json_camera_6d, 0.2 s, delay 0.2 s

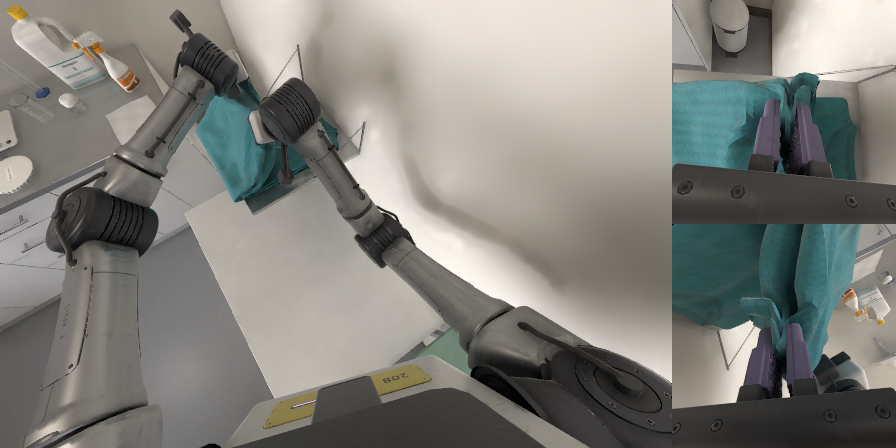R -149 -207 506, -45 -18 88, -86 34 -37, 9. L -266 -367 562, -21 -45 87, 90 -44 -1, 10. Base. Head -14 72. Camera 961, 0 -31 -95
{"right": {"position": [-0.149, -0.207, 0.506], "rotation": [0.235, 0.922, 0.308, -0.863, 0.343, -0.370], "gripper": 0.009}, "left": {"position": [-0.266, -0.367, 0.562], "rotation": [-0.389, -0.774, -0.500, 0.896, -0.444, -0.012], "gripper": 0.010}, "base": [0.000, 0.000, 0.000], "head": [-0.236, 1.257]}

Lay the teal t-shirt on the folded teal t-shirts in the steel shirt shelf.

{"right": {"position": [-0.139, -0.209, 0.508], "rotation": [0.226, 0.923, 0.313, -0.874, 0.334, -0.352], "gripper": 0.005}, "left": {"position": [-0.257, -0.369, 0.565], "rotation": [-0.387, -0.774, -0.501, 0.901, -0.433, -0.026], "gripper": 0.006}, "base": [0.000, 0.000, 0.000], "head": [-0.236, 1.447]}
